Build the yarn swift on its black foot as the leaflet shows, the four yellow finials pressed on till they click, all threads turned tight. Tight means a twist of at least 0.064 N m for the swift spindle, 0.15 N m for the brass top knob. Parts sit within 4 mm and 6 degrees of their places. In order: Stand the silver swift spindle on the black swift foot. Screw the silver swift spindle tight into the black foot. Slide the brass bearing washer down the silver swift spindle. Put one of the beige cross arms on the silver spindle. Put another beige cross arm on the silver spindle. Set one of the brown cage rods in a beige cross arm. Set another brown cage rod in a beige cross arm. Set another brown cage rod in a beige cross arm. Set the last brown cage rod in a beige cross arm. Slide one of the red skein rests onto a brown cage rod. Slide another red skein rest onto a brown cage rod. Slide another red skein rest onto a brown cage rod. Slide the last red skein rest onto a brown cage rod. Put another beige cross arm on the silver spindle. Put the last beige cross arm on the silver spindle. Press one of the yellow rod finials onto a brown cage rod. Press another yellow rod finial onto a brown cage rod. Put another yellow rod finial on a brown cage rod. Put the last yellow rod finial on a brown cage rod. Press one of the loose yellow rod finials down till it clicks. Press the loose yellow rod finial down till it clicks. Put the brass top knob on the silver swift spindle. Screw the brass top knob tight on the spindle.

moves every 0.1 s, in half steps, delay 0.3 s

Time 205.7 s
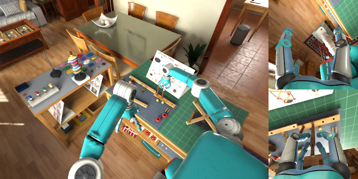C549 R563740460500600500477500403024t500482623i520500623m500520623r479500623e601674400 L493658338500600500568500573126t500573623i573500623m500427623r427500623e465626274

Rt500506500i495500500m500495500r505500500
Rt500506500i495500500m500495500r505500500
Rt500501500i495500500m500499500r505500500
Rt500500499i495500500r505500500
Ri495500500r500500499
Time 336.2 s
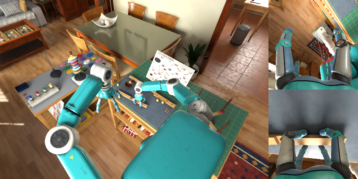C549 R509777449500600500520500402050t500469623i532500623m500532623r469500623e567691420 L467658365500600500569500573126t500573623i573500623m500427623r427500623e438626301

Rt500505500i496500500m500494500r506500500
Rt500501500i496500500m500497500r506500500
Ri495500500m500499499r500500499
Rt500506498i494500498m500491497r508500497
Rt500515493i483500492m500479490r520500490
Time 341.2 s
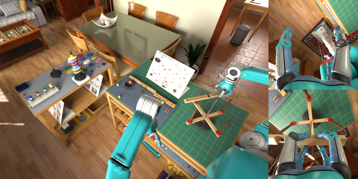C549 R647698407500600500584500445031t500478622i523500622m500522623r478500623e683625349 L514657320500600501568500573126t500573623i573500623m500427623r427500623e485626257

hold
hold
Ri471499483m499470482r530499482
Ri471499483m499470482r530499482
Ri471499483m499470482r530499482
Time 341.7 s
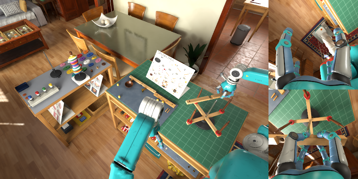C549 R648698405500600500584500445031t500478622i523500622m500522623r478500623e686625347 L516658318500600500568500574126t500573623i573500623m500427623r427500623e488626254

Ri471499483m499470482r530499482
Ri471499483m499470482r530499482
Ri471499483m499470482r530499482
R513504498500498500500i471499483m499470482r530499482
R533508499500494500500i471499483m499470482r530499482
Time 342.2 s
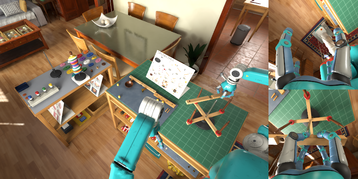C549 R648698405500600500584500445031t500478622i523500622m500522623r478500623e686625347 L516658318500600500568500574126t500573623i573500623m500427623r427500623e488626254

R557514498500490500500i471499483m499470482r530499482
R573516498500488500500i471499483m499470482r530499482
R569522498501488502500i471499483m499470482r530499482
R546532499501492502500i471499483m499470482r530499482
R524530499500496500500i471499483m499470482r530499482
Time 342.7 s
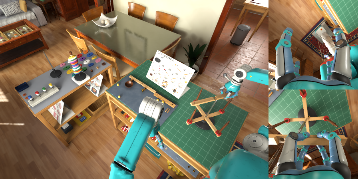C549 R657700405500600500587500450031t500478622i523500622m500522623r478500623e687624344 L516658318500600500568500574126t500573623i573500623m500427623r427500623e488626254

R511516499i471499483m499470482r530499482
R504506498i471499483m499470482r530499482
Ri471498483m499470482r530498482
Ri471498483m499470482r530498482
Ri471498482m499470482r530498481
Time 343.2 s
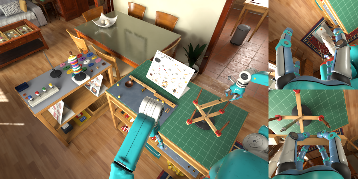C549 R666705405500600500589500455031t500478622i523500622m500522623r478500623e688623343 L516658318500600500568500574126t500573623i573500623m500427623r427500623e488626254

Ri471498482m499470482r530498481
Ri471498482m499470482r530498481
Ri471498483m499470482r530498482
R498500501498500501500i471498483m499470482r530498482
R496502506i471498483m499470483r530498482
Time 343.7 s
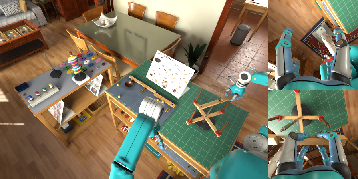C549 R666705405500600500589500454031t500478622i523500622m500522623r478500623e688623343 L516658318500600500568500574126t500573623i573500623m500427623r427500623e488626254

R495502512498500501500i471498482m499470482r530498481
R493502513496502502500i471498482m499470482r530498481
R493504513i471498482m499470482r530498481
R493504513496502502500i471498483m499470483r530498482
R494504510i471498483m499470483r530498482
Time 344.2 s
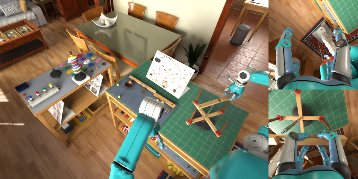C549 R664705407500600499589500454031t500478622i523500622m500522623r478500623e687624344 L516658318500600500568500574126t500573623i573500623m500427623r427500623e488626254

R497510504i471498482m499470482r530498481
R500516500i471498482m499470482r530498481
R502520499i471498482m499470482r530498481
R502518499i471498483m499470483r530498482
R500516500i471498483m499470483r530498482
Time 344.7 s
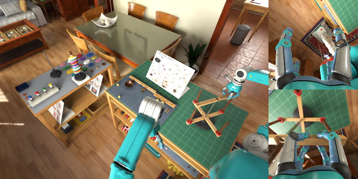C549 R663707410499600497588499453031t500478622i523500622m500522623r478500623e686627348 L516658318500600500568500574126t500573623i573500623m500427623r427500623e488626254

R499516498i471498482m499470482r530498481
R501518497i471498482m499470482r530498481
R502520499i471498482m499470482r530498481
R502518499i471498483m499470483r530498482
R502514499i471498483m499470483r530498482
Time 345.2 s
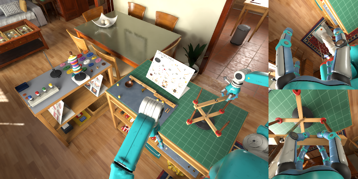C549 R663711410499600497588499453031t500478622i523500622m500522623r478500623e685628350 L516658318500600500568500574126t500573623i573500623m500427623r427500623e488626254

R499512498i471498482m499470482r530498481
R499510498i471498482m499470482r530498481
R502508499i471498482m499470482r530498481
R502508499i471498482m499470482r530498482
R502508499i471498482m499470482r530498482
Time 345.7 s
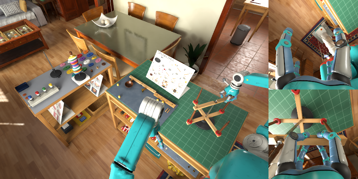C549 R663716410499600497588499453031t500478622i523500622m500522623r478500623e685629351 L516658318500600500568500574126t500573623i573500623m500427623r427500623e488626254

R502510499i471498483m499470483r530498482
R502512499i471498482m499470482r530498481
R499514498i471498482m499470482r530498482
R499516498i471498482m499470482r530498482
R499514498i471498482m499470482r530498482
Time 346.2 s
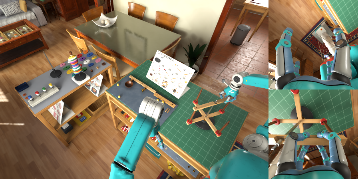C549 R663718410499600497588499453031t500478622i523500622m500522623r478500623e685629352 L516658318500600500568500574126t500573623i573500623m500427623r427500623e488626254

R502512499i471498482m499470482r530498482
R502508499i471498482m499470482r530498482
Ri471498482m499470482r530498482
Ri471498482m499470482r530498482
Ri471498482m499470483r530498482
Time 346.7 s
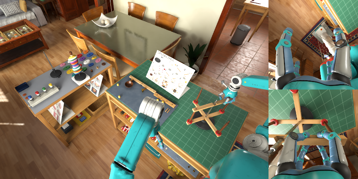C549 R663721410499600497588499453031t500478622i523500622m500522623r478500623e684631353 L516658318500600500568500574126t500573623i573500623m500427623r427500623e488626254

Ri471498482m498470483r530498482
Ri471498482m498470483r530498482
Ri471498482m498470483r530498482
Ri471498482m498470483r530498482
Ri471498482m498470483r530498482
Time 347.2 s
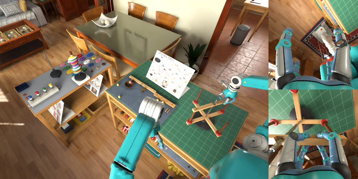C549 R663721410499600497588499453031t500478622i523500622m500522623r478500623e684631353 L516658318500600500568500574126t500573623i573500623m500427623r427500623e488626254

R502504499i471498482m498470483r530498482
R502506499i471498482m498470483r530498482
R499508498i471498482m498470483r530498482
R499506498i471498482m498470483r530498482
Ri471498482m498470483r530498482
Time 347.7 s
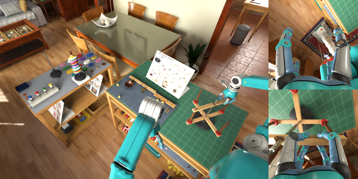C549 R663721410499600497588499453031t500478622i523500622m500522623r478500623e684631353 L516658318500600500568500574126t500573623i573500623m500427623r427500623e488626254

R502504499i471498482m498470483r530498482
Ri471498482m498470483r530497482
Ri471498482m498470483r530497482
Ri471498482m498470483r530497482
Rt500512495i482498492m499482492r518498492
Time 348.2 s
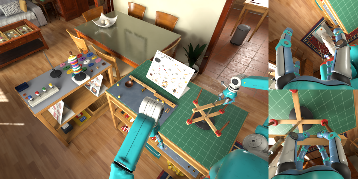C549 R663722410499600497588499453031t500478622i523500622m500522623r478500623e684631353 L516658318500600500568500574126t500573623i573500623m500427623r427500623e488626254

Rt500501500i498500500m500498500r502500500
Rt500499500i501500500m500501500r499500500
Rt500498500i502500500m500502500r498500500
Rt500497499i503500499m500503499r497500499
Rt500493500i507500500m500508500r493500500
Rt500493500i508500500m500508499r492500499
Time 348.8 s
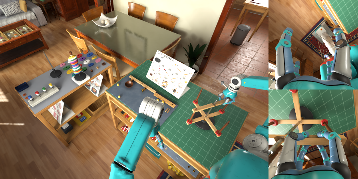C549 R663722410499600497588500453035t500476623i524500623m500524624r476500624e684631353 L516658318500600500568500574126t500573623i573500623m500427623r427500623e488626254

Ri506500501m500506500r494500500
Rt500499500i502500501m500502500r498500500
hold
R500488500i499500500
R500462500
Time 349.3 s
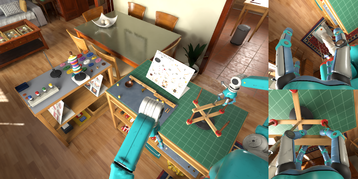C549 R663722410499600497588500453051t500468623i533500623m500532623r468500623e684631353 L516658318500600500568500574126t500573623i573500623m500427623r427500623e488626254

R496438500500502500500
R483428502500508500500
R471434506500514500500
R463450510500518500500
R469468509500516500500
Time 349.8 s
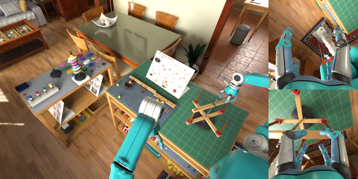C549 R662713410499600497588499452050t500468623i532500623m500532623r468500623e685629351 L516658318500600500568500574126t500573623i573500623m500427623r427500623e488626254

R484488504500510500500
hold
R502502499
R502502499
B502500500
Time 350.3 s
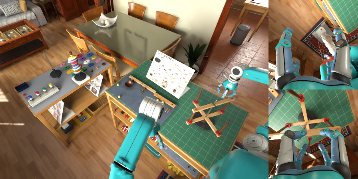C549 R655703412499600497581499442050t500468623i532500623m500532623r468500623e684628351 L516658318500600500568500574126t500573623i573500623m500427623r427500623e488626254

B508500500
B517500499
B527500499
B536500499
B544500499
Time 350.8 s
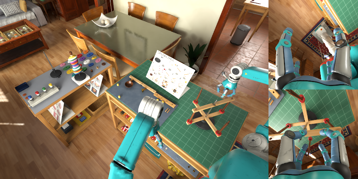C549 R653703414498600497581500442050t500468623i532500623m500532623r468500623e681628353 L514657320500600501568500574126t500573623i573500623m500427623r427500623e485626257

B553500498
B559500498
B562500497
B566499497
B568499497
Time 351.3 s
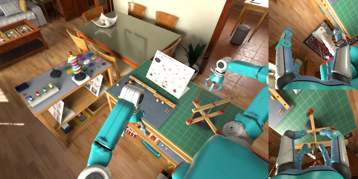C549 R636703429498600497581500442050t500468623i532500623m500532623r468500623e667628366 L497658336500600501568500573126t500573623i573500623m500427623r427500623e471626270

B568499500
B567499501
B564499501
B559499501
B553500502
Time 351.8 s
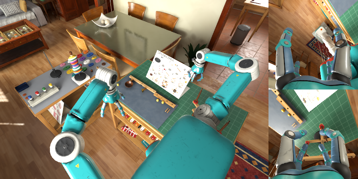C549 R608703455499600497581499441050t500468623i532500623m500532623r468500623e637628394 L468658364500600500569500573126t500573623i573500623m500427623r427500623e439626300

B546500503
B537500503
B527500502
B518500502
L497508504
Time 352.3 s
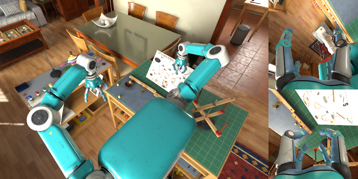C549 R590702473498600498580500440050t500469623i532500623m500532623r468500623e620623406 L449657381499600501569500572126t500573623i573500623m500427623r427500623e419623317

hold
hold
hold
L495506507
hold
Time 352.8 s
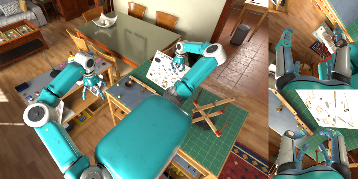C549 R586702476498600497580500440050t500469623i532500623m500532623r468500623e616623409 L446657384500600501569500573126t500573623i573500623m500427623r427500623e415623320

R512500492
hold
L504502500
hold
R504504494500502500500t500502500i498500500m500498500r502500500 L505500493
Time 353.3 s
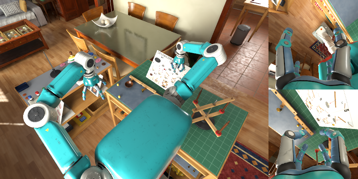C549 R585703477498600497580500440050t500469623i532500623m500532623r468500623e616623409 L445658385500600500569500573126t500573623i573500623m500427623r427500623e416623319

R492518497500508500500t500504500i494500499m500494499r506500499
R473538505500516500500t500501500i498500500m500498500r501500500
R453564513502526499500 L504502500
R440580515502534499500
R431590515502538499500
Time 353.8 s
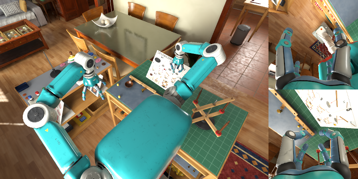C549 R582707477498600497576499435044t500471623i528500623m500529623r472500623e615625412 L445658385500600500569500573126t500573623i573500623m500427623r427500623e415623319

R426594518502542499500
R425596521503542501500
R425596521503544501500
R426596518502544499500
R426594518502542499500
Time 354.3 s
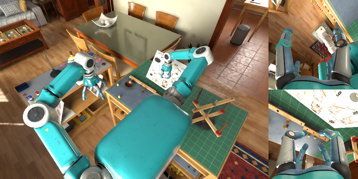C549 R564728482499600498551499414046t500470623i529500623m500529623r470500623e610637425 L445658385500600500569500573126t500573623i573500623m500427623r427500623e415623319

R428592517502542499500
R436586515502538499500
R457574509503526501500
R481558503503514501500
R497534499
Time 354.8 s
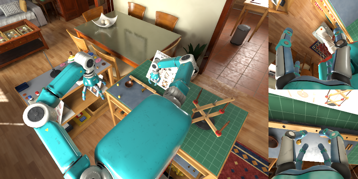C549 R543754488500600499514499401046t500470623i529500623m500529623r470500623e596660439 L445658385500600500569500573126t500573623i573500623m500427623r427500623e415623319

R503514496
R505502497
hold
hold
hold
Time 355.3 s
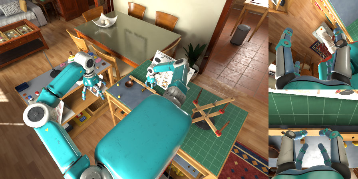C549 R538764489500600500505500400046t500470623i529500623m500529623r470500623e588670442 L445658385500600500569500573126t500573623i573500623m500427623r427500623e415623319

R504514498
R504530498502502499500
R503536496
R503532496
R503528496
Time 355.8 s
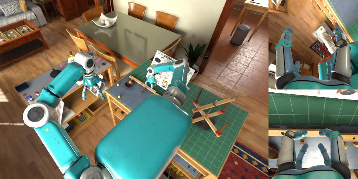C549 R538766489500600500505500400046t500470623i529500623m500529623r470500623e588671442 L445658385500600500569500573126t500573623i573500623m500427623r427500623e415623319

R503524496
R503520496
R504514495
R505510497
R504508495
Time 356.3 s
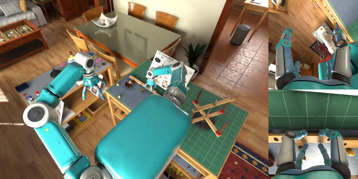C549 R538775489500600500504500400046t500470623i529500623m500529623r470500623e584677442 L445658385500600500569500573126t500573623i573500623m500427623r427500623e415623319

R503504496
hold
hold
hold
hold
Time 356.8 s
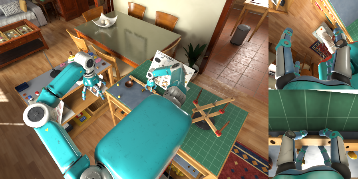C549 R538776489500600500504500400046t500470623i529500623m500529623r470500623e583679442 L445658385500600500569500573126t500573623i573500623m500427623r427500623e415623319

Rt500504500i496500500m500496500r504500500
Ri495500500m500495500
Rt500504500m500495500r505500500
Rt500504500i495500500m500495500r505500500
Rt500504500i495500500m500498500r505500500
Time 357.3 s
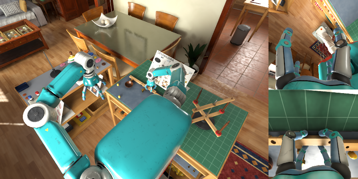C549 R538776489500600500504500400043t500472623i528500623m500528623r472500623e583679442 L445658385500600500569500573126t500573623i573500623m500427623r427500623e415623319

Rt500504500i501500500m500500499r499500500
Rt500507497i488500495m500487495r512500495
Rt500515493i476500488m500475488r524500488
R504496494t500515493i476500488m500475488r525500488
R504474494i478500489m500478489r522500489e456508511
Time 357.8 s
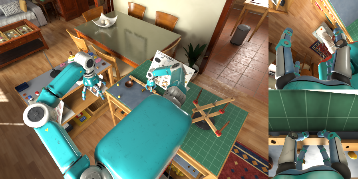C549 R538776489500600500504500400034t500477623i524500623m500525623r475500623e583679442 L445658385500600500569500573126t500573623i573500623m500427623r427500623e415623319

R504450495500498500500r521500490
R513438495503486501500
R527436491503470501500t500514493i477500489m500477489r523500489
R539436489500452500500t500517491i475500486m500474486r525500486
R545438486500440500500t500519490i472500484m500471484r528500484
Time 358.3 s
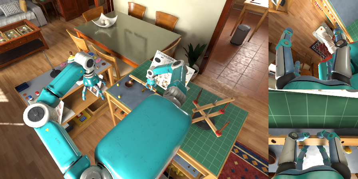C549 R538769489500600500506500400031t500478622i522500622m500523622r477500622e585674442 L445658385500600500569500573126t500573623i573500623m500427623r427500623e415623319

R548440484500436500500t500519489i471500482m500470482r529500483
R550440483502436499500
R550440483500436500500
R551440485500436500500
R551440485500436500500
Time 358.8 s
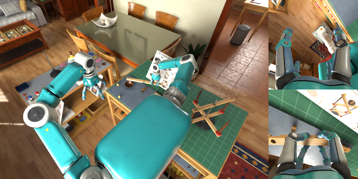C549 R549752486500600500553500415031t500479622i522500622m500523622r477500622e596660438 L445658385500600500569500573126t500573623i573500623m500427623r427500623e415623319

R551440485500436500500
R550440483500434500500
R550442483500434500500
R553442484500434500500
R553442484500434500500
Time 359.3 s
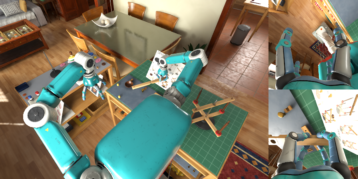C549 R561735483500600500592500461031t500479622i522500622m500523622r477500622e606645430 L445658385500600500569500573126t500573623i573500623m500427623r427500623e415623319

R550440483500434500500
R550440483500434500500
R553440484500434500500
R553442484499434498500
R550442483499434498500
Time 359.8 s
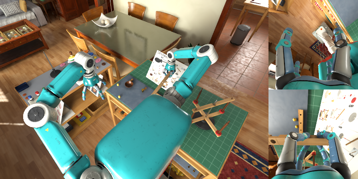C549 R573718479500600501598500521031t500479622i522500622m500523622r477500622e612631419 L445658385500600500569500573126t500573623i573500623m500427623r427500623e415623319

R550442483497434499500e505516509
R545450486497442499500
R537458488499454498500
R525478492499472498500
Ri471501483m500470483r529501483
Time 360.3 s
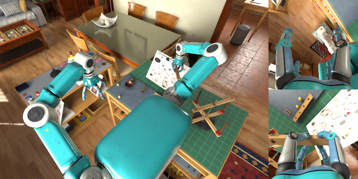C549 R587700475500600501565500576031t500479622i522500622m500523622r477500622e617621405 L445658385500600500569500573126t500573623i573500623m500427623r427500623e415623319

Ri471501483r529501483
Ri471501483r529501483
R504500495i471501483r529501483
R504500495i471501483r529501483
Ri471501483r529501483 B497500500
